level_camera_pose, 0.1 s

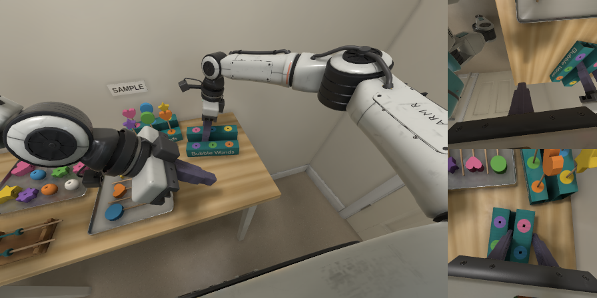R -73 411 446, -20 98 1, -5 -2 100, 55. L -34 315 190, 60 77 23, -37 0 93, 0. Base. Camera 444, 0 74 67, 100 0 0
R482603361480598501495498600055 L491579298560577523463500593000 B500500500

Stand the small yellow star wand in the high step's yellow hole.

R482602362 L489580299559577523463500593020
